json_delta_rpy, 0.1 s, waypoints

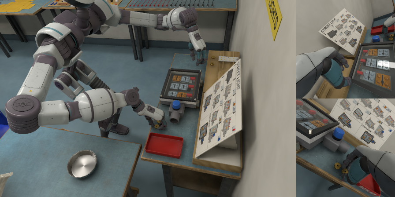R 652 -273 821, 0 0 -100, 99 13 0, 17, tips 21 37 154, 35 74 155, 9 75 154. L 760 142 987, 0 0 -100, -79 62 0, 35, tips 21 -31 153, 34 -86 155, 9 -86 154. Base. Camera 995 -906 1769, -35 61 -71, 91 39 -12

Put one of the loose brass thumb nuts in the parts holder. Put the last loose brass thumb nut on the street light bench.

{"right": {"position": {"x": -0.2, "y": 0.1, "z": -0.2}, "rotation": {"roll": 0.3, "pitch": -0.2, "yaw": -0.2}, "grip": 0.16, "thumb": {"thumb_x": -0.1, "thumb_y": -1.2, "thumb_z": -0.1}, "index": {"index_x": -1.0, "index_y": 1.0, "index_z": 0.0}, "middle": {"middle_x": 0.0, "middle_y": 1.6, "middle_z": -0.1}}, "left": {"position": {"x": 0.3, "y": 0.0, "z": 0.3}, "rotation": {"roll": 0.0, "pitch": -0.4, "yaw": -0.2}, "thumb": {"thumb_x": 0.2, "thumb_y": 0.2, "thumb_z": 0.1}, "index": {"index_x": -1.0, "index_y": -0.4, "index_z": 0.1}, "middle": {"middle_x": 0.0, "middle_y": -0.5, "middle_z": 0.0}}, "base": {"forward": 0.1, "left": -0.2, "turn_left": 0.0}}
